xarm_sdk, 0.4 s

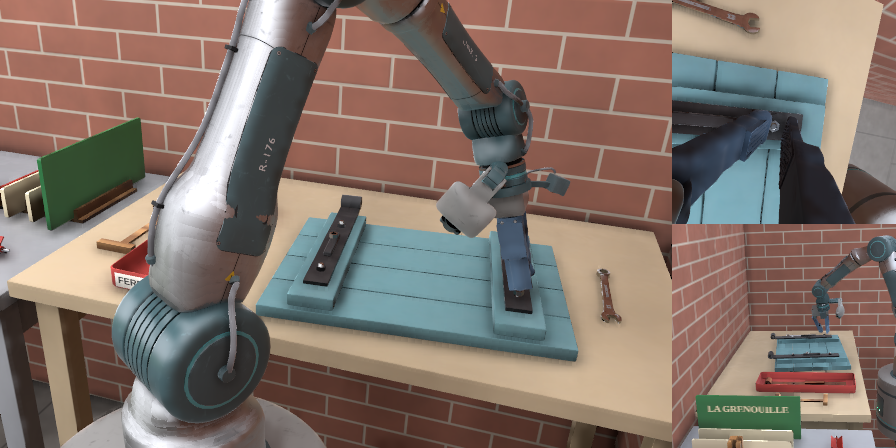R 401 -332 77, -11 -29 -95, -99 8 9, 16. Base. Camera -460 -280 518, 88 23 -41, 27 -96 4
arm.set_servo_cartesian([401.0, -331.8, 76.9, 174.8, -17.5, -93.3])
arm.set_gripper_position(152)
base.move(0.0, 0.0, 0.0)

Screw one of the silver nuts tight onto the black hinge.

arm.set_servo_cartesian([403.4, -338.6, 69.3, 161.1, -5.1, -44.3])
base.move(0.0, -0.1, 0.0)
